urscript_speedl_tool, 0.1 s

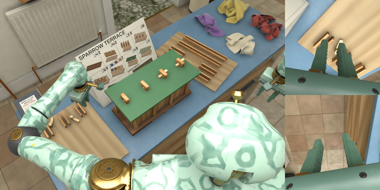R 489 741 486, -1 100 1, -75 -1 66, 34. L -257 847 523, -4 100 0, -30 -1 -95, 17. Base. Camera 1005, 0 83 55, 100 0 0

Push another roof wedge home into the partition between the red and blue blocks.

speedl(in_tool([0.000, 0.000, 0.000, 0.00, 0.00, 0.00]), a=5) # right
rq_move(176) # right
speedl(in_tool([-0.142, 0.062, 0.170, 0.04, 0.07, 0.23]), a=5) # left
rq_move(215) # left
set_base([0.000, 0.000, 0.00])
